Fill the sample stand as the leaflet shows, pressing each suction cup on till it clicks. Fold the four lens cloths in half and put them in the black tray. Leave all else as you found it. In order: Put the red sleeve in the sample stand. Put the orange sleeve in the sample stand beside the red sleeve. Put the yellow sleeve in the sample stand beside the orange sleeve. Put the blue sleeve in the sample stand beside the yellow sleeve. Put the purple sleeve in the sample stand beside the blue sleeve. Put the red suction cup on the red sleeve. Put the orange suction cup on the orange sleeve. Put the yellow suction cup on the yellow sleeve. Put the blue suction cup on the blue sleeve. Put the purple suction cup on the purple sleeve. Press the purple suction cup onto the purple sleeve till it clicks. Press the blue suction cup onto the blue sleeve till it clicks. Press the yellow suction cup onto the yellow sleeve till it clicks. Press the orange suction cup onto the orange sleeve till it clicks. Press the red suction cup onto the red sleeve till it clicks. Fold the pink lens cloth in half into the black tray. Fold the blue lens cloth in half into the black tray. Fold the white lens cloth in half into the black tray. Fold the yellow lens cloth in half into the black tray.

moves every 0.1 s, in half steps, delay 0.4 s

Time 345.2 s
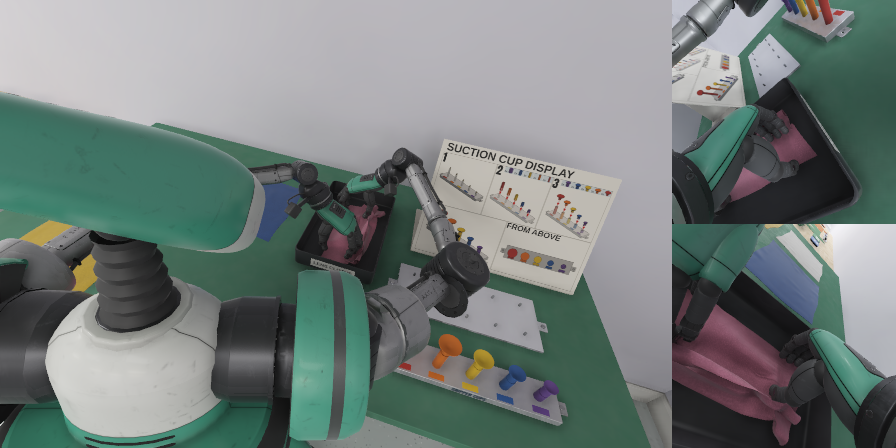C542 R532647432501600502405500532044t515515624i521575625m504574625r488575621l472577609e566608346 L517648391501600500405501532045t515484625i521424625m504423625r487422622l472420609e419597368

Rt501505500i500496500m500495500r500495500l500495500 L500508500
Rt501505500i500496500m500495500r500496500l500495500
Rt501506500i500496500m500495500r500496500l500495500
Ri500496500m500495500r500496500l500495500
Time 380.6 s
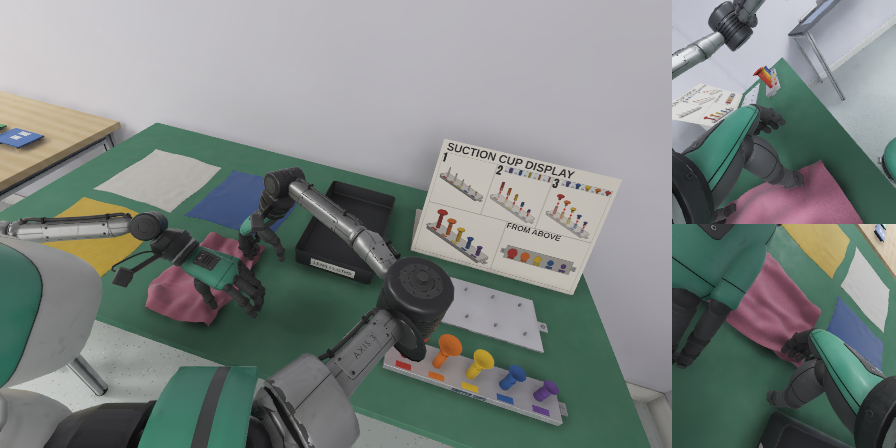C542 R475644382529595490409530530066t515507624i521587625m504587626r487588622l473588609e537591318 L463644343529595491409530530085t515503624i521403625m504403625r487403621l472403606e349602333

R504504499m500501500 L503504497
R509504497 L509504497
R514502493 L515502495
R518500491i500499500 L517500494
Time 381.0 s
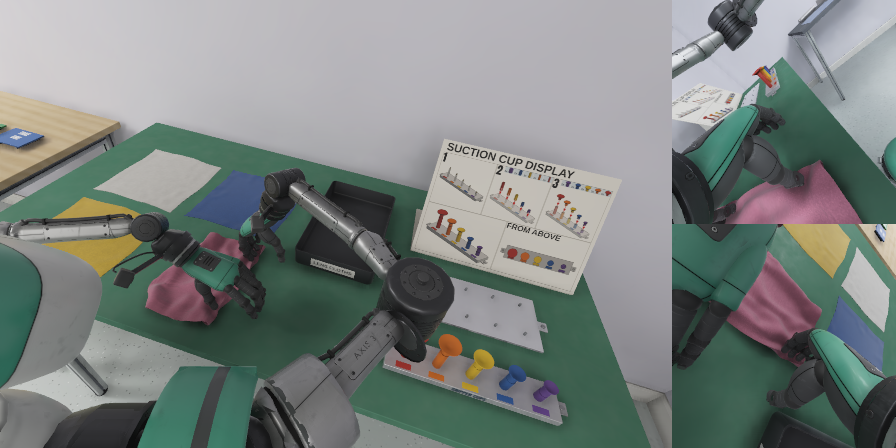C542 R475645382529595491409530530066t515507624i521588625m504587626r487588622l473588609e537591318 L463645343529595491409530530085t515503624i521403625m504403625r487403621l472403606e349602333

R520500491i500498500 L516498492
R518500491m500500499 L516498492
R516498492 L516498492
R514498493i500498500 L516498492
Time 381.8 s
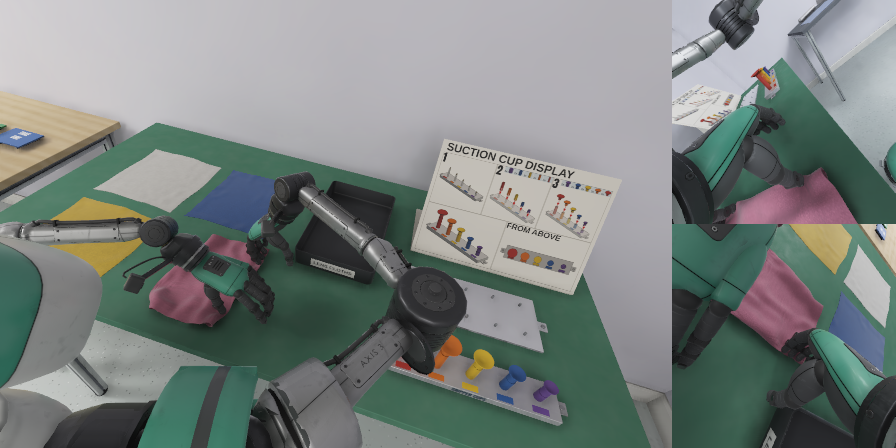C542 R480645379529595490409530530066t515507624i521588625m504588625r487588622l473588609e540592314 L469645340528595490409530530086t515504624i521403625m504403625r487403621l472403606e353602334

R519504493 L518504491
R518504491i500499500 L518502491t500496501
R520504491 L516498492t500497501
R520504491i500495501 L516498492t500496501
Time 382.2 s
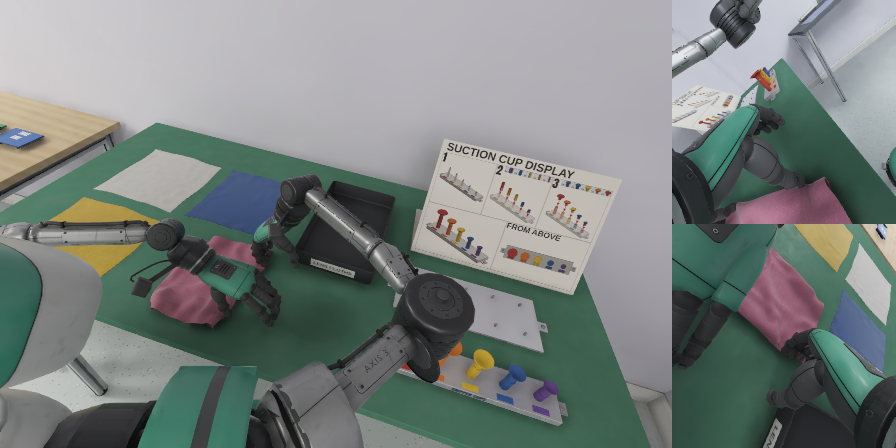C542 R483645378529595490409530530066t515507624i521588625m504588625r487588622l473588609e542592312 L472645339528595491409530530088t515506624i521403625m504403625r487403621l472403606e355602335

R518502491 L516498492t500499500
R518500491i501494501 L516500492
R514500493499500498500i501494500 L514500493t500501500
L509502497t500501500
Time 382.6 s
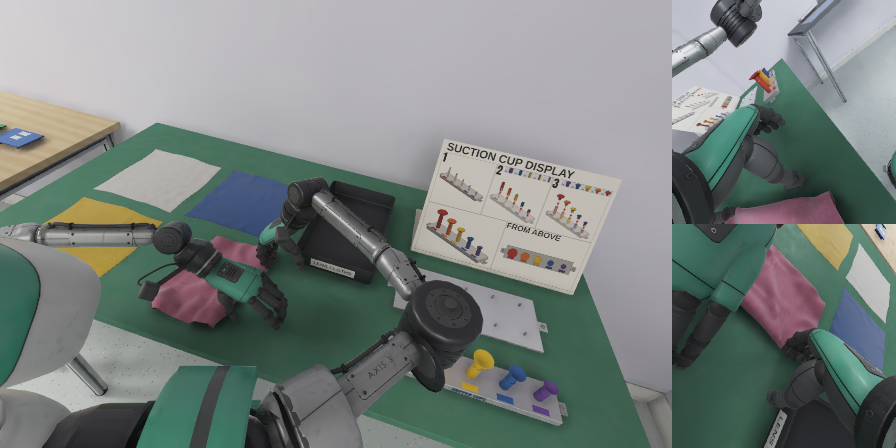C542 R487645376528596491409530530068t515507624i521591625m504588626r487588622l473588609e544593309 L475645337528595490409530530085t515503625i521403625m504403625r487403621l472403606e358602335

R502498499i500497500
R500500500i500501500 L500504500
Ri500502500
Ri500503500
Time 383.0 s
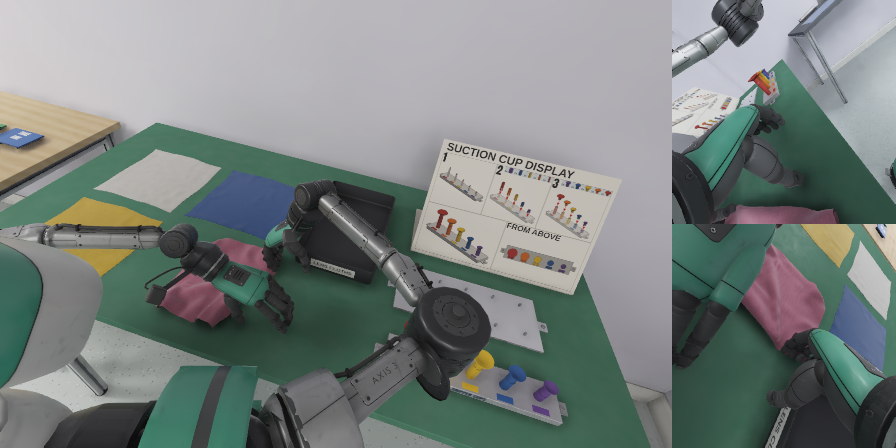C542 R490645375529595491409530530065t515507624i521585626m504588626r487588622l473588609e546593306 L478645336529595490409530530085t515503625i521403625m504403625r487403621l472403606e361602336

hold
hold
Ri499501500
R500498500 L500502500
R502494499 L500496500
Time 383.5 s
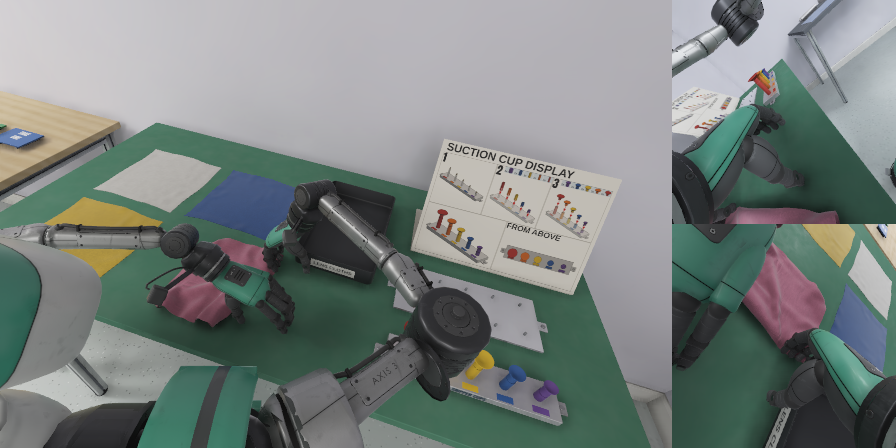C542 R490645375529595491409530530065t515507624i522587626m504588626r487588622l473588609e546593306 L479645336528595491409530530085t515503625i521403625m504403625r487403621l472403606e362602336

R502486499 L500488500
R502476499 L499474498
R497470499 L496466499
R488470502501500502500 L484466503
R475476507 L469476509
R456486513 L450486515
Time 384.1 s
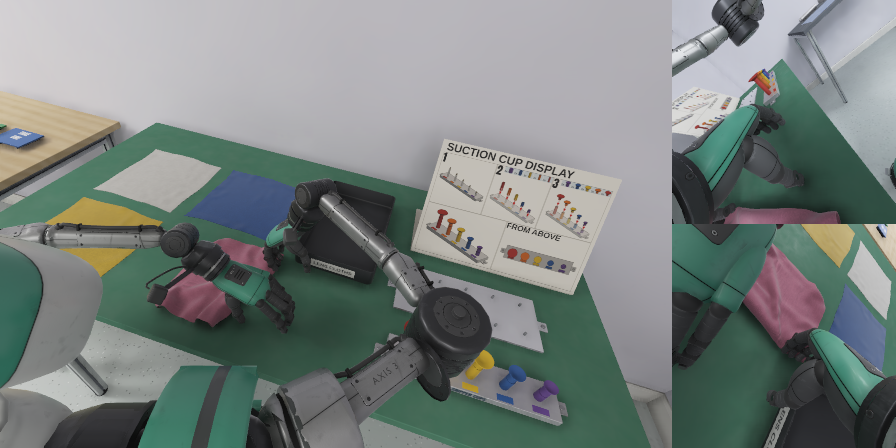C542 R490644375529595491409530530066t515507624i521587626m504588626r487588622l473588609e546593306 L479644336528595491409530530085t515503625i521403625m504403625r487403621l472403606e361601336

R441494519 L435494521e446502485
R433498521 L426500524e440504481
R431500520 L424500525e441506478
R433500519 L424500525e443510478
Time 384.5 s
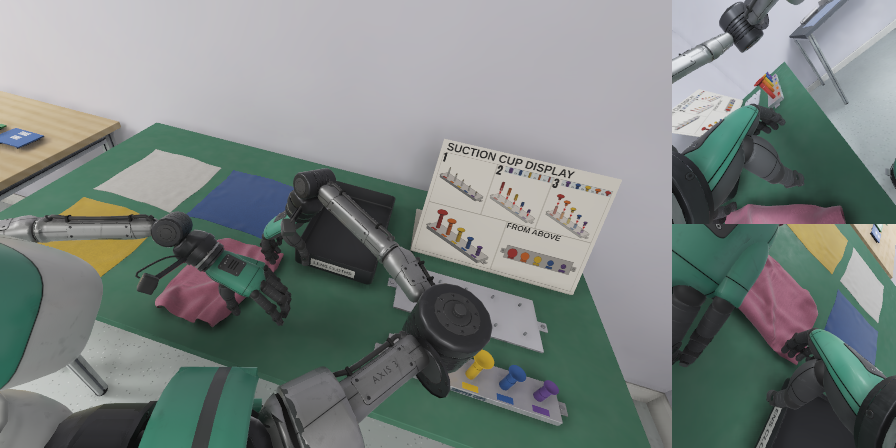C542 R488638375528596491409529530066t515507624i521587626m504588626r487588622l473588609e545591308 L476638337529595491409530530085t515503625i521403625m504403625r487403621l472403606e358599336

R435500519 L426500524e447508476
R442504516 L431504522e453508476
R454508514 L443506518
R473516507 L462514511
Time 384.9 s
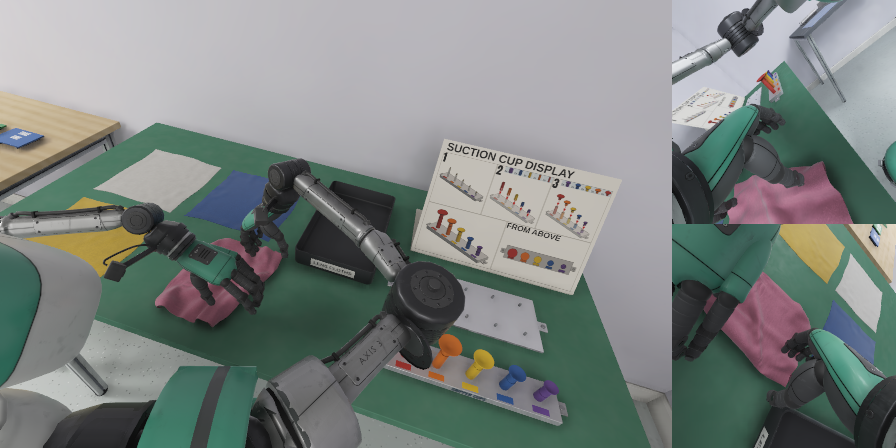C542 R475638379528595491409530530066t515507624i521587626m504588626r487588622l473588609e538590317 L461638342529595491409530530085t515503625i521403625m504403625r487403621l472403606e346600332

R488522502 L481522507
R496524499 L494526502
R500522500 L498524501
R500516500e503498497 L500518500
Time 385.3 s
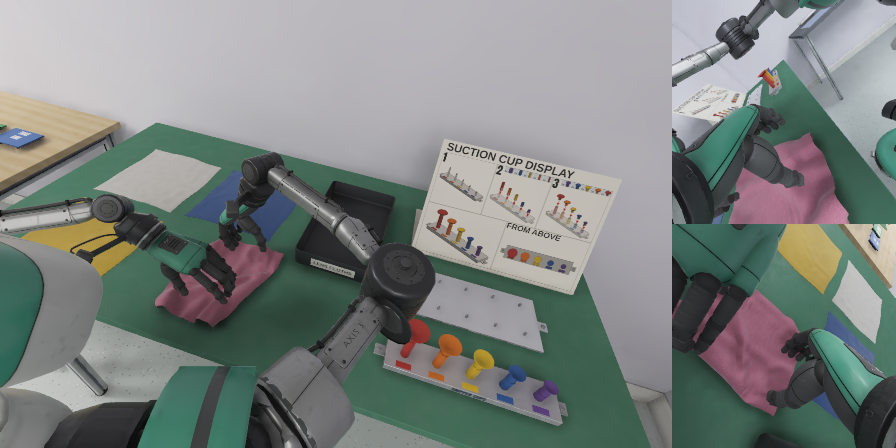C542 R463639383528595491409530530066t515507624i521587626m504588626r487588622l473588609e531590324 L447638347529595491409530530085t515503625i521403625m504403625r487403621l472403606e336602327

R500508500 L500510500
R500502500
hold
hold
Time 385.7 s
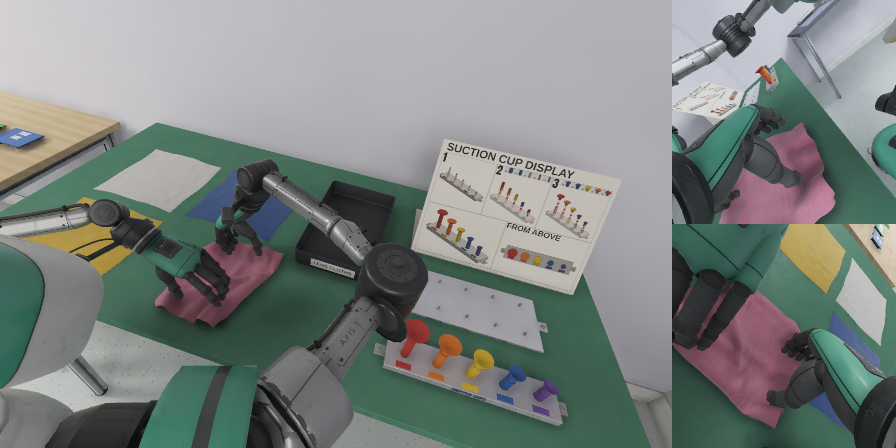C542 R461643384528595491409530530066t515507624i521587626m504588626r487588622l473588609e530592325 L445643347529595490409530530085t515503625i521403625m504403625r487403621l472403606e335605326

hold
L500500500
R502500499
R502502499 L502502499
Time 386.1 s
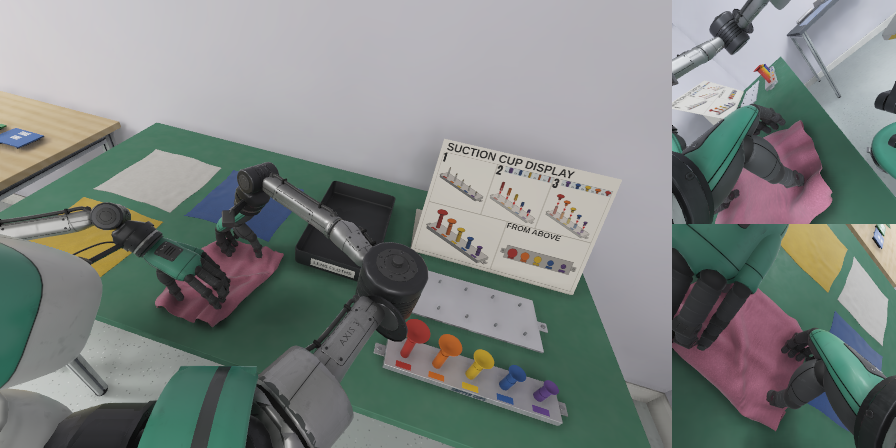C542 R461645384528596491409530530066t515507624i521587626m504588626r487588622l473588609e530592325 L445644347529595491409530530085t515503625i521403625m504403625r487403621l472403606e335605325

R502504499 L502504499
hold
R499502498 L499502498
R497502499 L497502499
R492504503 L492502503
R487504505i501500500 L487504505
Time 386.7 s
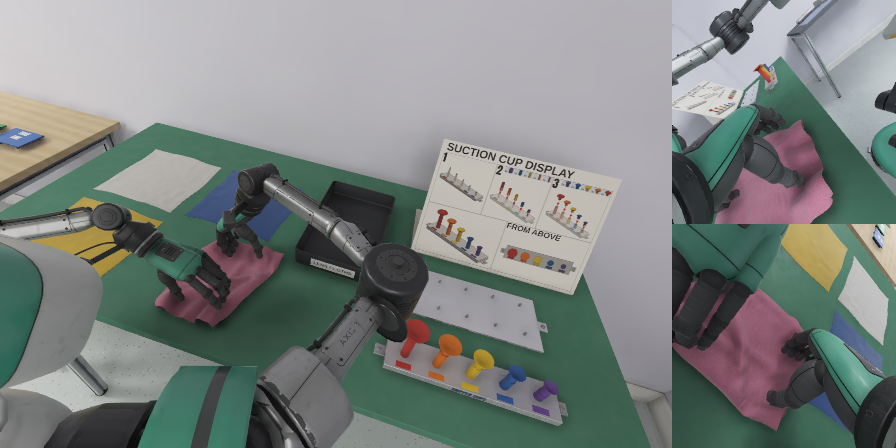C542 R462645384528596491409530530066t515507624i521587626m504588626r487588622l473588609e530592325 L445645347529595491409530530085t515503625i521403625m504403625r487403621l472403606e335606326

R482506504i501502500 L483504506
R480506505m500502500 L480506505t500503499
R480506505i501505500m500503500 L480506505t500505499
R479506505i501507500m500504500 L479508505t500507499
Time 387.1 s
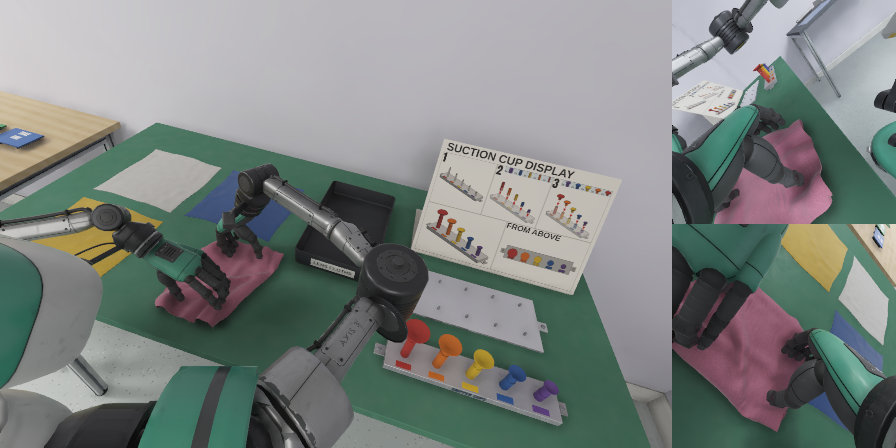C542 R461645384528596491409529530065t515507624i520586626m504587625r487588622l473588609e529592325 L444645347528595491409530530084t515502625i521403625m504403625r487403621l472403606e335606325

R479506507i501509499m500505500 L479508507t501509498
R479506507i501511499m500506500 L479508507t501511498
R479508507i500512500m500506501 L479508507t501514498
R479508505i500512500m500506501 L477508508t501515498
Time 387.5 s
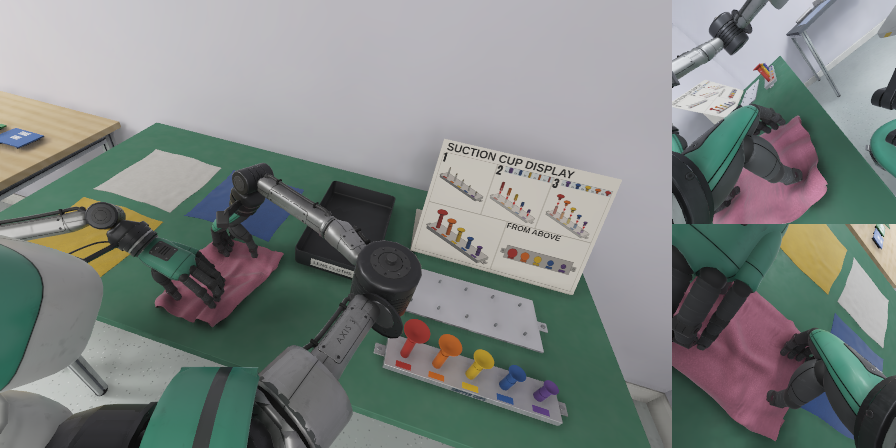C542 R458646385528596491409529530061t515507624i521581625m504584625r487588622l473588609e527592327 L441645348529595491409530530079t515497625i521403625m504403625r487403621l472403606e333606324

R479508505i500513500m500507501 L477510508t501516497
R477508506i501514499 L478510510t501517497
R477510508i501515499m500507501 L477510508t501517497
R477510508i501515499 L475512509t501517497
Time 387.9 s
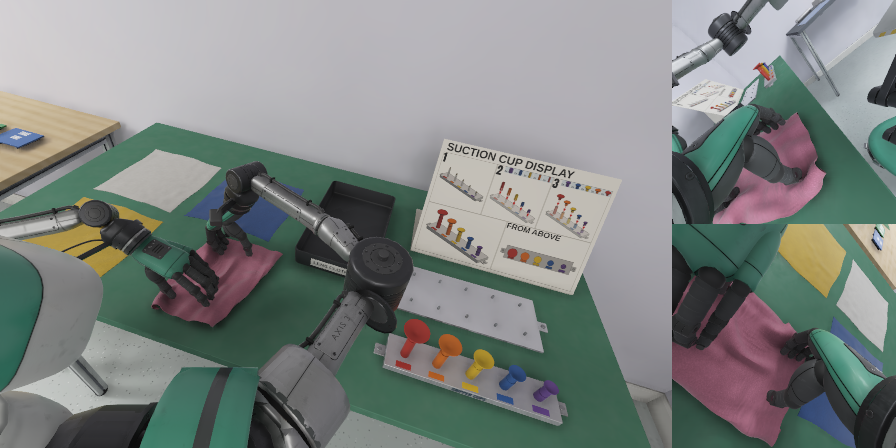C542 R455646386528596491409529530062t515507624i521582625m504585624r487588622l473588609e524592329 L438645349528595491409530530078t515496625i521403625m504403625r487403621l472403606e331607323

R477510508i501515499m499507501 L475512509t501517496
R475510507i501516499m499507501 L476512511
R475510507m500507501 L474512511t501517496
R477510508i501516498m500507501 L474512511
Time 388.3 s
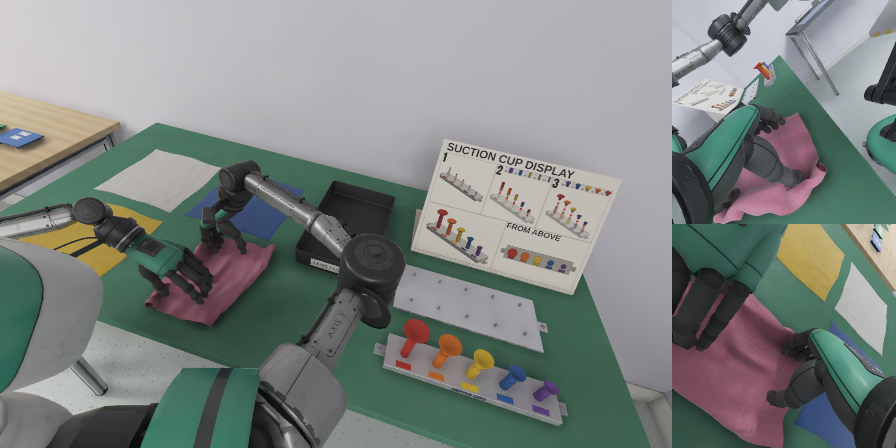C542 R451646387527596491409529530063t515507624i521584625m504586625r487588622l473588609e522593330 L435645350528596491409530530082t515500625i521403625m504403625r487403621l472403606e329607321

R477512508 L474512509
R477510508i501515498 L474512509t501513496
R475510509 L474512511
R475512507m500507500 L474512511
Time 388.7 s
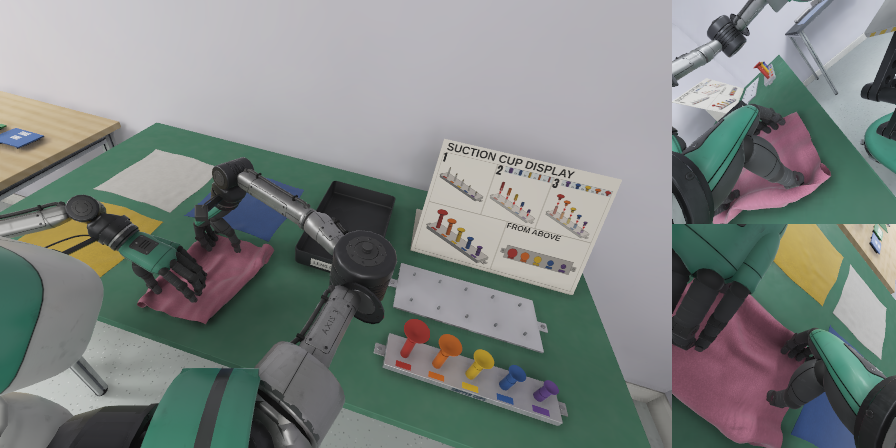C542 R447646388527596492409529530065t515507624i521586626m504587625r487588622l473588609e519593332 L431645351528596491409529530084t515502625i521403625m504403625r487403621l472403606e327607320

R477512506 L475512509t501513496
R477510506 L475512509
R475510509 L476512511t501512497
R479510507i501512498 L476512511t502511497
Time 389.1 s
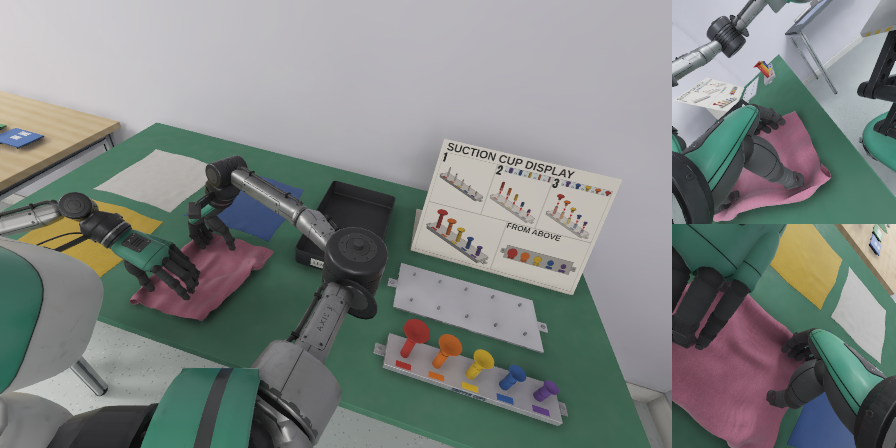C542 R444645389527596492409529530066t515507624i521588625m504587626r487588622l473588609e515593334 L427645353528596491409529530085t515503624i521403625m504403625r487403621l472403606e326607318

R485510505m500505500
L489510506t502513497
Ri501510498m500504500 Lt501515497
R496508501i501510499m500504501 L494508502t501515497
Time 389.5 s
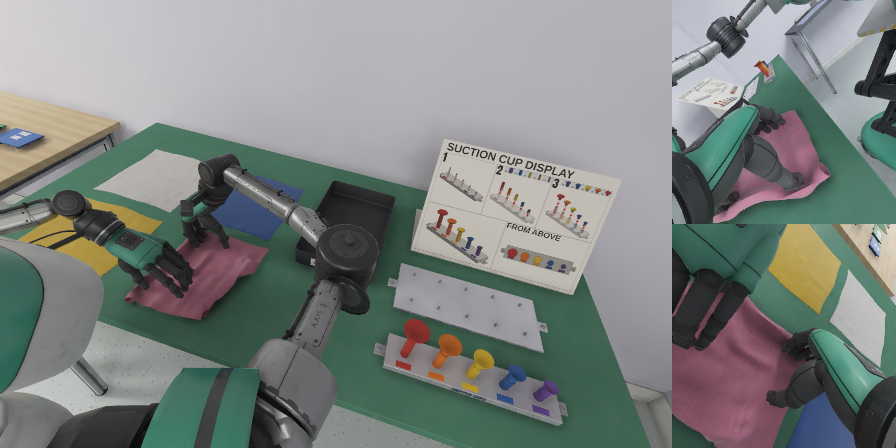C542 R440645390527596492409529530067t515507624i521589625m504589625r487588622l473588609e512593335 L424645354528596491409529530084t515502624i521403625m504403625r487403621l472403606e324607317

L494508502
Ri500508500m500503501 Lt501513497
hold
Ri500507499
Ri501506499
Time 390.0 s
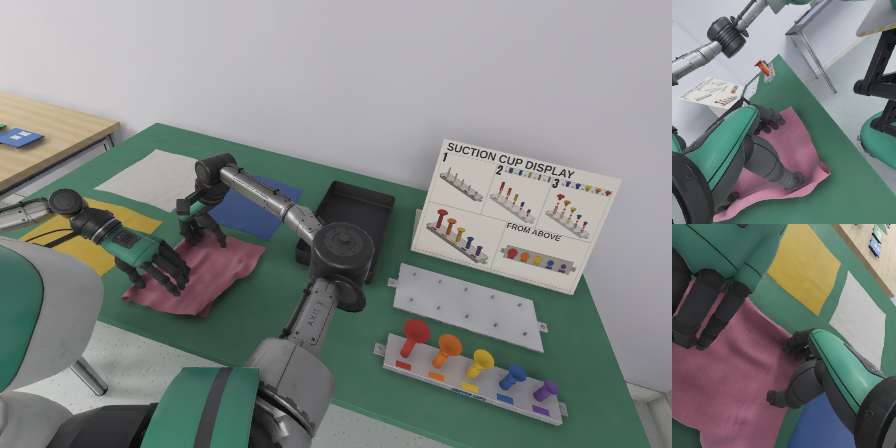C542 R439645391527596492409529530068t515507624i521591625m504589625r487588622l473588609e511593336 L422646354528596491409529530084t515503623i521403625m504403625r487403621l472403606e324607316

R496508501t500505500i500499500m500497500r500496500l500498500 Lt500497500i500504500m500505500r500505500l500504502
R496504501500500500500t500506500i500495500m500495500r500495500 L496504501498498501500t499489501i500510500m500510500r500511500l500509503
R498498501501498502500i500494500m500495500r500495500 L500498500499496503500t499486501i500512500m500512500r500513500l500511503
R504488499501494504500t500503500i500495500m500495500r500496500l499502499 L508486499499496504500t500486501i500511500m500511500r500506500l500508501
R508480497503492508500t500499500i500499500m500500499l499502498 L512476498503494508500t500493501i500503500m500502500r500504500
R506476498503494509500t500506500i500497500m500498499r500496500l499497498 L513472495503492509500t500501500i500501500m500501500r500501500
R504482499504494511500t500501500i500499500m500499500r500499500l499499499 L514478493504492511500t500498500i500502500m500503500r500503500l500502500
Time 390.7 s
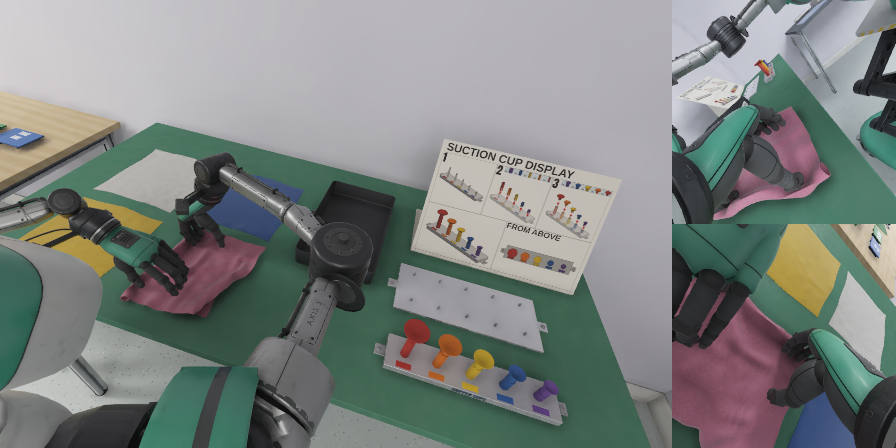C542 R438646391527596492409528530061t515510624i521587625m504586626r487585622l473584611e511593336 L421646354527596491409529529077t515501623i521408626m504408625r487409621l472407608e323607316

R502488499505494515500t500503500i500497500r500497500l499502499 L518488496503496516500t501486499i500508500m500505500r500506500l500505500
R503498501505496521500t500498500m500499500r500501500l500502500 L521500495505498521500t500499500i500501500m500501500r500501500l500501500
R502506506506500523500 L525510493506500523500t500502500i500499500m500501500r501500500
R501510504505500521500r500502500 L525512493505500521500i500498500m500499500r500499500
